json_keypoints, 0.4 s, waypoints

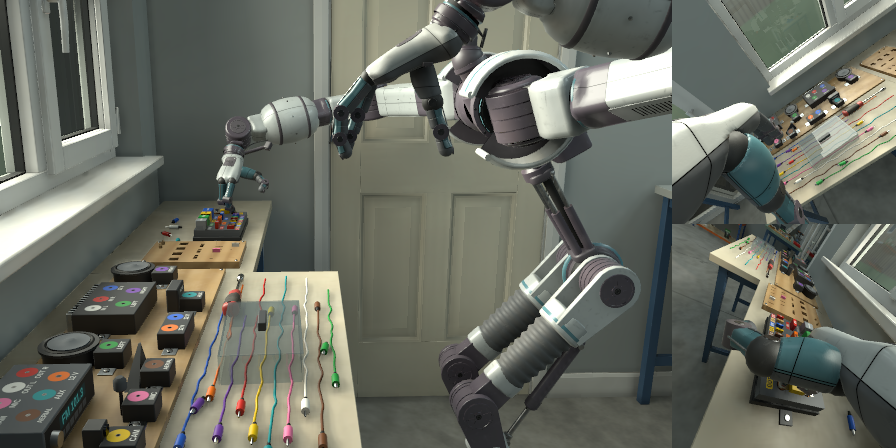R 759 -398 42, -1 3 -100, 24 97 3, 0, tips 116 60 78, 26 81 137, 9 54 93. L 362 583 369, 0 0 -100, -100 0 0, 119, tips 22 14 152, 30 -130 154, 6 -130 154. Base. Camera 445 1503 487, 0 -97 -25, -100 0 0
{"right": {"points": [759.7, -401.2, 161.9, 756.2, -407.3, 41.7, 761.0, -387.9, 42.3], "thumb": [115.6, 59.9, 78.3], "index": [26.5, 80.8, 136.9], "middle": [8.9, 54.4, 92.7]}, "left": {"points": [361.6, 583.6, 488.8, 292.0, 583.3, 368.8, 431.0, 582.7, 368.7], "thumb": [21.5, 13.6, 151.9], "index": [29.9, -129.7, 153.6], "middle": [5.8, -130.2, 154.5]}, "base": [0.0, 0.0, 0.000]}

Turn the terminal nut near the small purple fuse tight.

{"right": {"points": [762.6, -389.7, 159.9, 761.2, -396.4, 39.7, 760.6, -376.3, 40.2], "thumb": [115.6, 60.0, 78.3], "index": [26.8, 76.1, 135.3], "middle": [8.9, 54.4, 92.8]}, "left": {"points": [362.1, 582.3, 489.3, 292.4, 582.2, 369.4, 431.4, 581.6, 369.2]}, "base": [0.0, 0.0, -0.001]}
